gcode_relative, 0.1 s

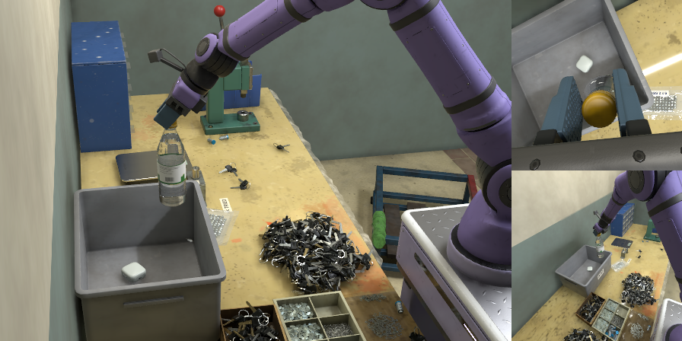R 860 -456 395, 59 -17 -79, -28 -96 0, 31. Camera 1005 962 1060, -21 -85 -49, -97 23 3

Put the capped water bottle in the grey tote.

G91 G1 X2.1 Y0.8 Z-23.0 A0.0 B0.0 C0.0 S0.0
